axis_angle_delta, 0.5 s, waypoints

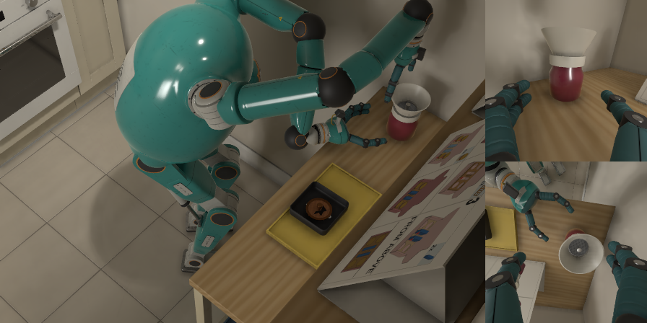R 560 -104 221, -1 -1 -100, 47 88 -1, 126, tips 0 -72 145, 12 71 146, -12 71 147. L 519 -120 55, 96 29 -6, 29 -96 0, 108, tips 0 63 146, 12 -62 146, -12 -62 147. Base. Camera 153 -1380 1516, 0 61 -80, 100 3 2

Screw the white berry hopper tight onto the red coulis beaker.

right position: 0.0 0.0 0.0; gripper: 12.6; thumb: 0.0 -0.1 0.0; index: 0.0 -0.1 0.0; middle: 0.0 -0.1 0.0
left position: -0.6 -0.2 0.1; rotation: -0.06 -0.44 0.90 0.1; gripper: 10.8; thumb: 0.0 0.1 0.0; index: 0.0 0.0 0.0; middle: 0.0 0.0 0.0
base: 0.0 0.0 0.0
